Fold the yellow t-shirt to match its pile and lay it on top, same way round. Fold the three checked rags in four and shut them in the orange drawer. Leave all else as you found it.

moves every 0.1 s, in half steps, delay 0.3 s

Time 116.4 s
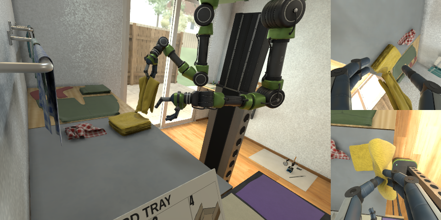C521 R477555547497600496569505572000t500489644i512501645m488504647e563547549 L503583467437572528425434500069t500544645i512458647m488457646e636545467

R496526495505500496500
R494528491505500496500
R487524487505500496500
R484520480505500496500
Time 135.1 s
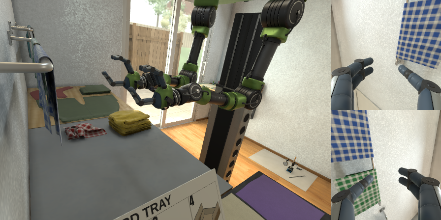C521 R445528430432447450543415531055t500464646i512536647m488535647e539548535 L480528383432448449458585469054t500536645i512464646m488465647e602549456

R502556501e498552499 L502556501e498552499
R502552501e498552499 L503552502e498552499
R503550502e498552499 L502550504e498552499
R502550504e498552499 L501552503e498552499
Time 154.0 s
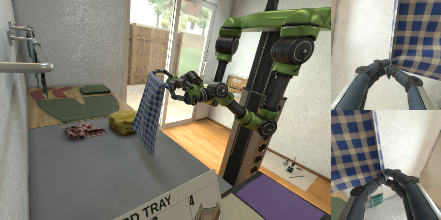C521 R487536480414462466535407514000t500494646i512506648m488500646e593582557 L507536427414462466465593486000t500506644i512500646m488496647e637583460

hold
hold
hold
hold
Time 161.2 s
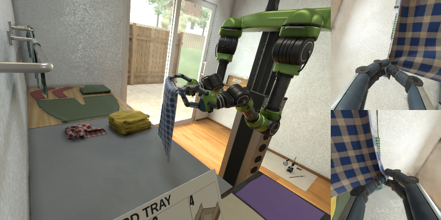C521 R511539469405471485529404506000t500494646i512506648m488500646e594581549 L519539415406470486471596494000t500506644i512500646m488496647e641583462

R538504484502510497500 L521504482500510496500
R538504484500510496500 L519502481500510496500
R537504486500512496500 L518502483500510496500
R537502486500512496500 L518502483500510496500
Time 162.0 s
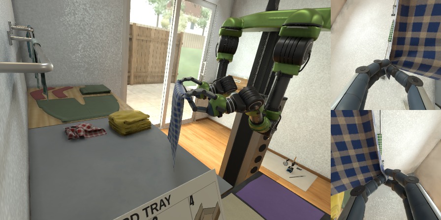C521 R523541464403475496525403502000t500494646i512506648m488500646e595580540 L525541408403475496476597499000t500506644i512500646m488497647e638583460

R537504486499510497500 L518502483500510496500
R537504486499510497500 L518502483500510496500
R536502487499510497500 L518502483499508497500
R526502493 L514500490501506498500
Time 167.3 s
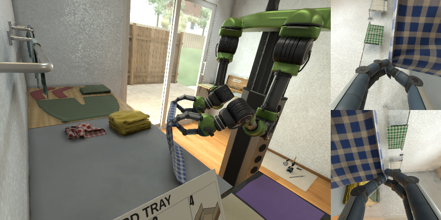C521 R517567460400504506496400500000t500494646i512506648m488500646e592578535 L513568403400505507504600500000t500505644i512500646m488496647e628582451

R464528505499500487500 L465526504499500487500
R464528505499500487500 L466526505499500487500
R465526506499500487500 L466526505497500489500
R465526506499500487500 L465526504499500490500
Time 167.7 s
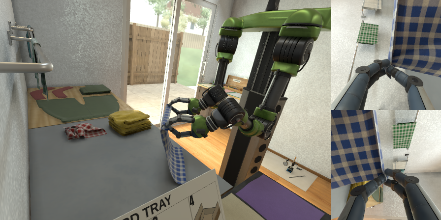C521 R511572461401511506489401501000t500494646i512506648m488500646e590577535 L507572404401512506512599499000t500505644i512500646m488496647e624581449

R465526506500500488500 L464526505500500488500
R462526507500500488500 L465526504500500488500
R464528505500500488500 L466526505499500487500
R464528505499500487500 L465526504499500487500
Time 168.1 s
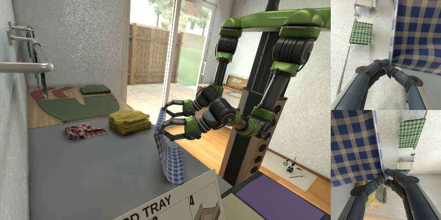C521 R505577461402518506482402501000t500495646i512506648m488500646e587577534 L501577404402518507518598498000t500505644i512500646m488496647e619579447

R464526505499500487500 L465526504499498487500
R464526505499500487500 L465526504499498487500
R464526505499498487500 L466526505499498487500
R464528508499498487500 L466526505497500489500
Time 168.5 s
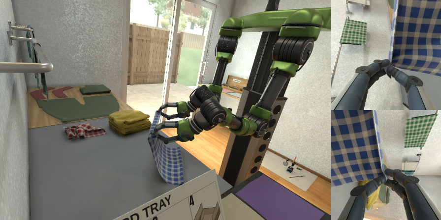C521 R499582462403525507475403501000t500495646i512506648m488500646e584576533 L495582405403525507525597498000t500505644i512500646m488496647e613578445

R465528506499500487500 L466526505499500487500
R464528505499500487500 L465526504499500487500t500472482
R464526505500500488500 L465526504499500487500
R462528507500500488500 L465526504499500487500
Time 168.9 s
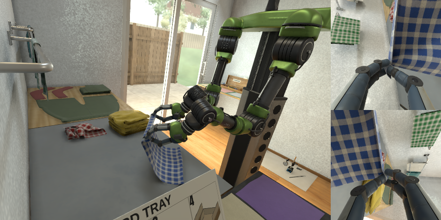C521 R492587462405532506469405502000t500495646i512506648m488500646e581575532 L489587405405532506532595498000t500505644i512500646m488496647e608576443

R464526505499500487500 L466526505499500487500
R465526506499500487500 L467524503499500487500
R478524505499500487500 L479524503499500487500
R492522505499500487500 L493522503499500487500
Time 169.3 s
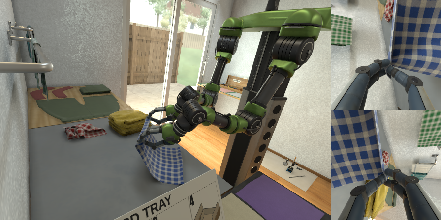C521 R486592462408538506462407502000t500495646i512506648m488500646e577573530 L483592405408538506538592497000t500505644i512500646m488496647e602573441

R503522502498500485500 L504522500499500487500
R508522503500500486500 L511522502500500486500
R515522502499500487500 L516520501499500487500
R524524503 L526522500
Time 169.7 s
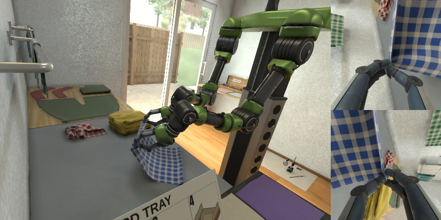C521 R483597463411545506455411503000t500495646i512506648m488500646e575572529 L479597406411545506545589497000t500505644i512500646m488496647e598571440

R532522501499500494500 L532522499499500494500
R535522501500500496500 L536522499
R537520502500500496500 L536520499500500496500
R535522501500500496500 L536522499499500494500
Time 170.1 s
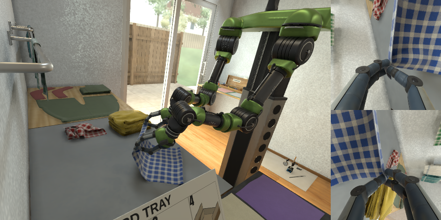C521 R485601463414550506450414504000t500495646i512506648m488500646e575573529 L482601405414551506551586496000t500505644i512500646m488496647e599571441

R535522501499500494500 L533520500
R535522501 L533520500499500494500
R535522501499500494500 L535520501
R535522501 L536520499
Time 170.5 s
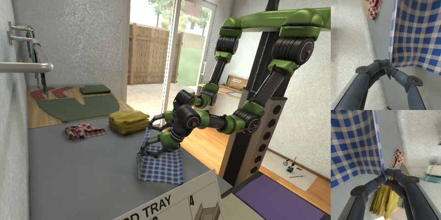C521 R491605462415552506448415503000t500495646i512506648m488500646e578574531 L488605405415553506553585496000t500505644i512500647m488496647e603573442

R535522501500500496500 L536522499499500497500
R535522501500500496500 L536522499500500496500
R535520501 L534520498499500494500
R533520500500500496500 L532520499
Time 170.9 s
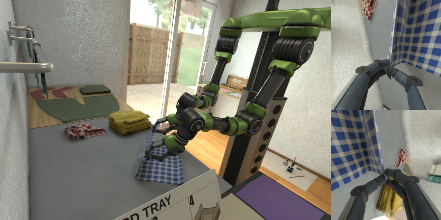C521 R497609462417555505445416504000t500495646i512506648m488500646e580575532 L494609405417555506555584496000t500505644i512500647m488496647e607575443

R525514502499500497500 L523514500
hold
hold
hold
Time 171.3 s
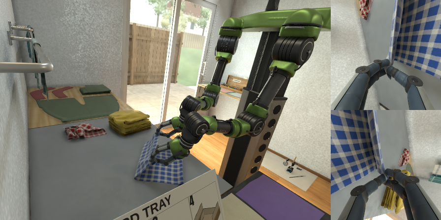C521 R502613461418557506443418503000t500495646i512506648m488500646e582576533 L499613404418557506557582496000t500505644i512500647m488496647e610577444

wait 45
R511502502498500499500 L512502500499498497500
R519506503499500497500 L521506501
R527510503 L529510499499498494500
R528512504500500496500 L531512500
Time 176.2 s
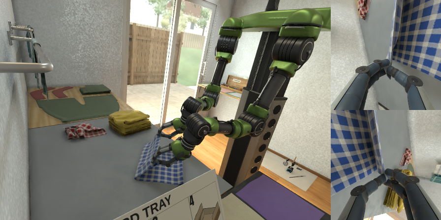C521 R503613461418557506443418504000t500495646i512506648m488500646e583576534 L500613404418557506557582496000t500505644i512500647m488496647e611577445

R529512502499500494500 L531512500500500496500
R528512504 L531512500500500496500
R529514502499500494500 L531512500
R528514504 L531512500498500496500
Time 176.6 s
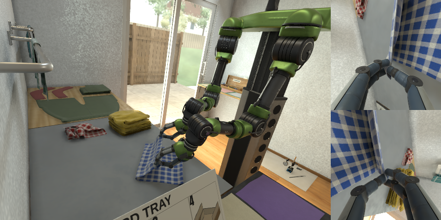C521 R508615461419559505441419504000t500495646i512506648m488500646e584577535 L504615404420559505559581496000t500505644i512500647m488496647e614578446

R529514502500500496500 L531512500498500496500
R528512504500500496500 L531512500499500494500
R529512502500498496500 L531510500
R528512504499500494500 L531510500499500494500
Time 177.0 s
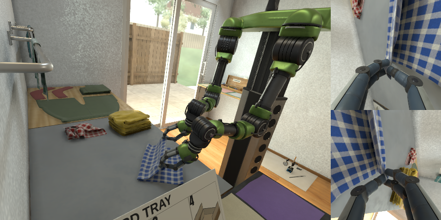C521 R512618461421561505439421504000t500495646i512506648m488500646e586577536 L509618404421561505561579496000t500505644i512500647m488496647e617579447

R529514502499500494500 L531512500
R528514504499500494500 L529514502499498494500
R529514502 L531514500
R531514503500500496500 L531512500499500494500
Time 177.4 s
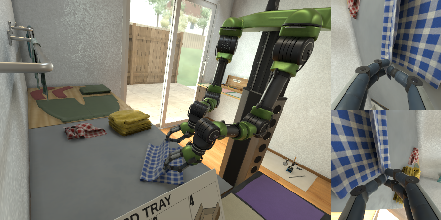C521 R517620461423563505437422504000t500495646i512506648m488500646e587578537 L515620404423563505563577496000t500505644i512500647m488496647e620580448

R531514503499500494500 L533514500499500494500
R531514503500500493500 L532514501499500494500
R529514502500500493500 L532514501499500494500
R529514502500500493500 L532514501500500493500
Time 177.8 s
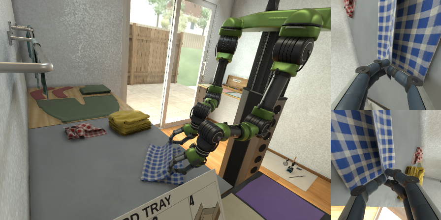C521 R522623461424565505435424504000t500495646i512506648m488500646e588578538 L520623404425565504565576496000t500505644i512500647m488496647e623581450

R531516503500500493500 L533514500500500493500
R531516503 L532514499500500493500
R531516503499500494500 L532514499499500494500
R529514502499500494500 L531512500499500494500
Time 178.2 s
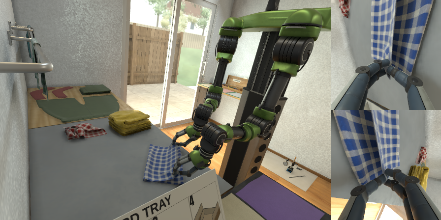C521 R527626461427568504432427504000t500495646i512506648m488500646e589579539 L525626404427568504568573496000t500505644i512500647m488496647e625581451

R521508504 L523508500
R512504503
hold
hold
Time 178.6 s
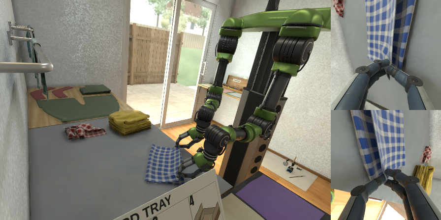C521 R532628461429570504430429505000t500495646i512506648m488500646e591579540 L530628404429571504570571496000t500505644i512500647m488496647e628582452

hold
hold
hold
hold
hold
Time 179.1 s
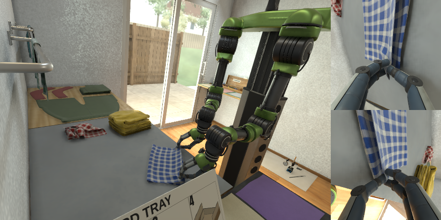C521 R532629461429571504429429505000t500495646i512506648m488500646e591579540 L531629404430571504571570496000t500505644i512500647m488496647e628582453

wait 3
Rt500531479i500473484m500478487 Lt500473483i500523486m500525485
Rt500519487i500484490m500490492 Lt500484490i500511492m500514491
Rt500497497i500503497m500509499 Lt500505499i500491498m500494497
Rt500482500i500515499m500517500 Lt500518502i500481500m500484499
Rt500479501i500517500m500521502 Lt500522503i500481500m500480500
Rt500478502i500516501m500524503 Lt500519503i500480501m500483501
Rt500491500i500507500m500512501 Lt500508501i500490501m500492501
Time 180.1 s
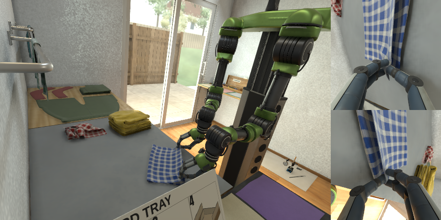C521 R532629461429571504429429505000t500492643i512510646m488505644e591579540 L531629403430571504571570496000t500509643i512494645m488492645e628582452

Rt500496501m500504501 Lt500501500
Rt500501500i500499500m500499500
Rt500502500
Rt500502500 L501498503t500499500i500501500
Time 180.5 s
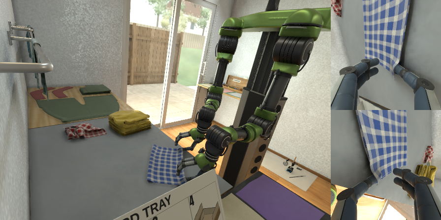C521 R532629461429571504429429505033t500474645i512524646m488524647e591579540 L531629403430571504571570496032t500525646i512476647m488476647e628582452

hold
R503496502m500499500 L503498502
R512492500 L512492503
R521486501 L522486502
R529482499 L529482502
R532482501 L532480501
R532482501 L531480500
